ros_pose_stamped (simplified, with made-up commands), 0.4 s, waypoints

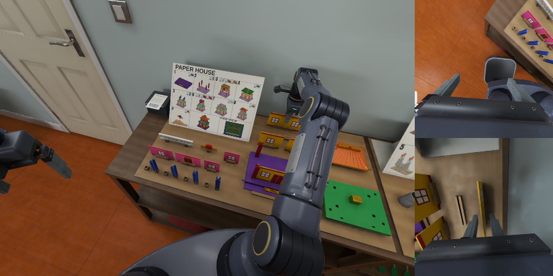R 553 -576 85, 0 0 -100, 83 -55 0, 26. L 324 277 362, 0 0 -100, 0 -100 0, 110. Base. Camera 46 -23 726, 60 -18 -78, -29 -96 0
right_pose: {position: {x: 0.5527, y: -0.5756, z: 0.0849}, orientation: {x: -0.881, y: -0.474, z: 0.000, w: 0.000}}
right_gripper: {position: 0.0261}
left_pose: {position: {x: 0.3240, y: 0.2770, z: 0.3619}, orientation: {x: -1.000, y: 0.000, z: 0.001, w: 0.001}}
left_gripper: {position: 0.1100}
base: {forward: 0.0000, left: 0.0000, turn_left: 0.000}

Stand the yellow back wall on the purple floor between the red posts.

right_pose: {position: {x: 0.5524, y: -0.5761, z: 0.0849}, orientation: {x: -0.881, y: -0.474, z: 0.000, w: 0.000}}
right_gripper: {position: 0.0001}
left_pose: {position: {x: 0.3241, y: 0.2771, z: 0.3619}, orientation: {x: -1.000, y: 0.000, z: 0.000, w: 0.000}}
